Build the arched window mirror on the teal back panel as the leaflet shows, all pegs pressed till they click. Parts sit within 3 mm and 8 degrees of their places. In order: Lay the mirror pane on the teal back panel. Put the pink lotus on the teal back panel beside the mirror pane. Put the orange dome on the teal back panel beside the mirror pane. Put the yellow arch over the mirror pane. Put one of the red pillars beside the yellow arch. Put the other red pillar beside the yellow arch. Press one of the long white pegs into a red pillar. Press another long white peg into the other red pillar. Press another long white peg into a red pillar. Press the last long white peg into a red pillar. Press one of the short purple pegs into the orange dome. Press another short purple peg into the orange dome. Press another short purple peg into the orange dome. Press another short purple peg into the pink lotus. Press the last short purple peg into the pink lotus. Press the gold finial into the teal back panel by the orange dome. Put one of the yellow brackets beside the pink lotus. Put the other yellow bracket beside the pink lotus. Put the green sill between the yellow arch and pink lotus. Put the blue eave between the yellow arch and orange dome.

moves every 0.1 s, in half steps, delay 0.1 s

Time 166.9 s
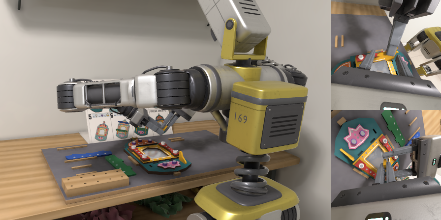C514 R505593540447584495416446493005e596529575 L504595542584553507509500400058e438551470

L469482496
L447474487502504505500
R500500500500502500500 L431474474506512511506e486470475
R499502497494512498500 L424488454511524522500e485466468
R497504492487524495500 L426504437515532532500e486468466
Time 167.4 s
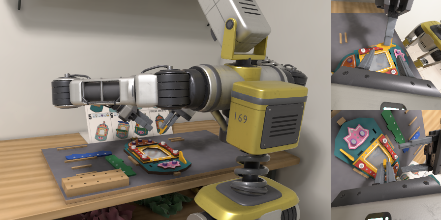C514 R505593540447584496416446495005e596529574 L491590538581558504503503400064e436548466

R495506485478544491500 L425512430517538537500e487474458
R493506480470562488500 L424512428517540537500e489476454
R492508477467574484500 L421512429517540537500e490476451
R491508475466578484500 L420512431517538537500e492478447
R491508475465580486500 L420510431517538537500e494478437
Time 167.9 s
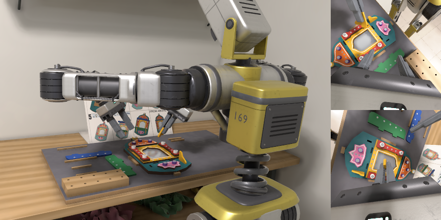C514 R503595535455589500422461549005e589532574 L471593519556582491465513407064e433540454

R492510473465582486500 L420510431517540537500
R492508473465582486500 L420508432517540537500
R492508473467582486500e460512488 L421508435517538537500
R492508473469582485500 L422506438518536535500
R492508473472584484500 L427506440516536535500
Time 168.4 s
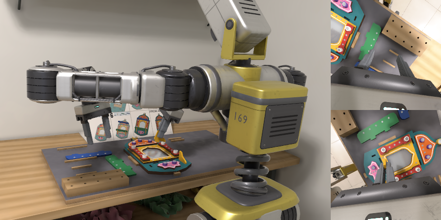C514 R501597527470595499484496599005e575537570 L448596499518598493429508430064e433536431

R492508473474584485500 L442504452513528527500
R492508473477584486500 L459502468509520519500
R492510473478586485500 L475502481505512513500
R492508473481586483500 L487502490501506507500
R493510475481580483500
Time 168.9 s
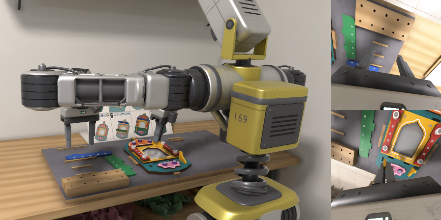C514 R499600520483599497560512579005e565542565 L438596491500600499417500444064e437537419

R492516477485570485500 L498500499500500500500
R492534484489548491500
R492550488493524495500
R494556493498510499500
R495550496
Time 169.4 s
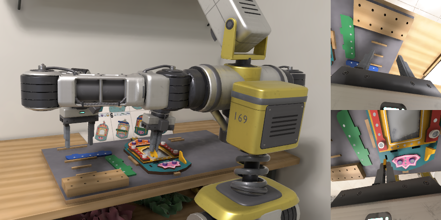C514 R497609515489599494586512550005e561549561 L437596491500600499417500444064e437537419

R496536498500500500500
R498520499
R500510500
hold
hold
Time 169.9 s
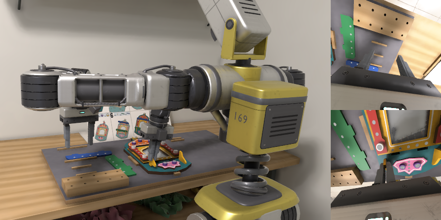C514 R496615515489599494586512550005e560552560 L437596491500600499417500444064e437537419

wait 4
R499502502
R497504501
R499506502
R500506500e498498499
R502504501e501494503
R504504502
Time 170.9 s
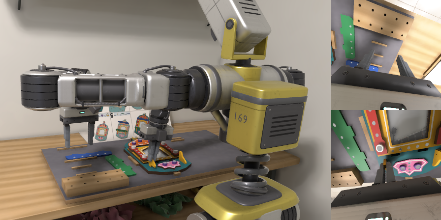C514 R496616515489599494586512550005e560552560 L437596491500600499417500444064e437537419

R506504502
R507504503
R504504502502502494500
R502506501506500490500
R500510500509500484500
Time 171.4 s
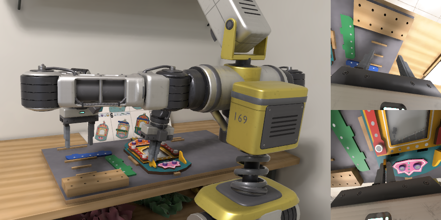C514 R496616516490599495586511550005e559551559 L437596491500600499417500444064e437537419

R498512499509500482500
R498510499507500488500
R498508499
R498506499
hold
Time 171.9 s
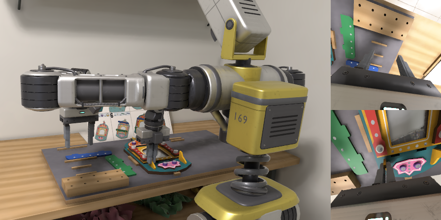C514 R496618515500600500586500550005e554551556 L437596491500600499417500444064e437537419

hold
R500504500
R500500500500500500511
hold
hold
hold
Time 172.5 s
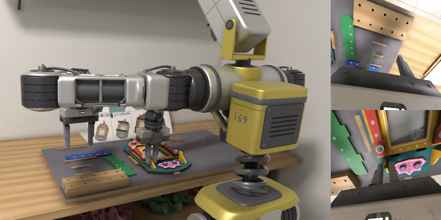C514 R496618515500600500586500550016e554551556 L437596491500600499417500444064e437537419

R499496497
R499482497
R501462503499500502500 L502502501
R507438514495498507500 L512506507
R516424528491494511508 L528512516
R528428553483488521500 L554522531
